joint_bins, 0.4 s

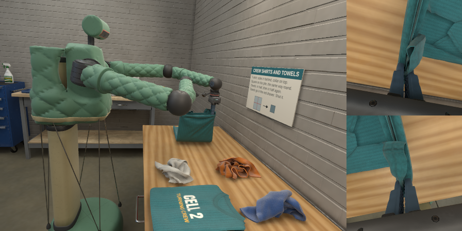R joints 79 33 -81 113 -98 95 82, 678 -20 1055, 0 2 -100, -4 -100 -2, 5. L joints 93 19 -97 79 93 -85 -120, 891 -24 1057, 0 2 -100, 0 100 2, 4. Torso joints 754. Base. Camera 376 -1421 1387, 16 96 -24, 99 -15 7

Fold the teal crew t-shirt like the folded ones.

136 106 128 116 133 138 139 0 131 147 134 138 131 126 119 0 128 128 128 128
